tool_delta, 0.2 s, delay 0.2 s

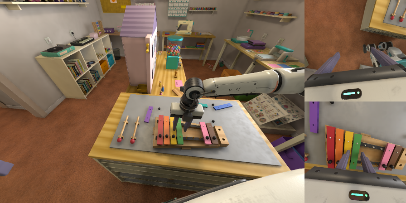R 144 471 286, 0 100 1, 100 0 -10, 45. L -415 278 44, 0 100 0, 97 0 24, 128. Base. Head -14 44. Camera 537, 0 69 72, 100 0 0

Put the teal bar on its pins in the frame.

R522513479500500484500
